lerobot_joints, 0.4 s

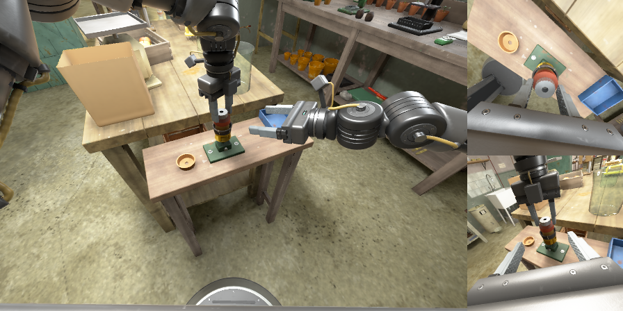R joints 79 51 -76 131 -27 -19 -86, 517 -71 192, 48 82 -31, 87 -50 0, 87. L joints 127 -6 -133 75 -51 47 -138, 584 39 161, 0 0 -100, 75 -66 0, 46. Torso joints 604. Camera 128 1 497, 65 1 -76, 1 -100 0
{"right_j1.pos": 79.3, "right_j2.pos": 50.7, "right_j3.pos": -76.4, "right_j4.pos": 130.6, "right_j5.pos": -26.8, "right_j6.pos": -18.9, "right_j7.pos": -85.6, "right_grip.pos": 79, "left_j1.pos": 127.1, "left_j2.pos": -5.9, "left_j3.pos": -133.4, "left_j4.pos": 75.4, "left_j5.pos": -51.5, "left_j6.pos": 47.2, "left_j7.pos": -137.7, "left_grip.pos": 42, "t1.pos": 604.4}

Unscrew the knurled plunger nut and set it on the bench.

{"right_j1.pos": 79.3, "right_j2.pos": 50.8, "right_j3.pos": -76.4, "right_j4.pos": 130.5, "right_j5.pos": -26.7, "right_j6.pos": -18.8, "right_j7.pos": -85.7, "right_grip.pos": 79, "left_j1.pos": 128.9, "left_j2.pos": -7.2, "left_j3.pos": -137.3, "left_j4.pos": 76.5, "left_j5.pos": -45.6, "left_j6.pos": 48.9, "left_j7.pos": -153.9, "left_grip.pos": 8, "t1.pos": 604.3}
